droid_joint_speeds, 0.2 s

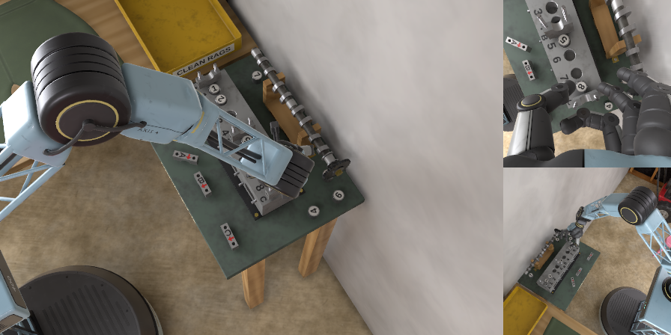R joints 5 50 -13 99 -122 -41 145, 783 -65 991, 20 37 -91, 90 -43 2, 40, tips 0 -33 176, 30 60 178, 0 30 178, -30 -25 119. Torso joints 671. Base. Camera 457 -496 2252, 20 34 -92, 85 -53 -1

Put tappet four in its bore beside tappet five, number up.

[0.10, -0.04, -0.19, -0.04, 0.09, -0.06, 0.44, 0.73, 0.000, 0.000, 0.000, 0.000, 0.000, 0.000, 0.000, 0.000, 0.000, 0.000, 0.000, 0.000, 0.001, 0.000, 0.000, 0.00]
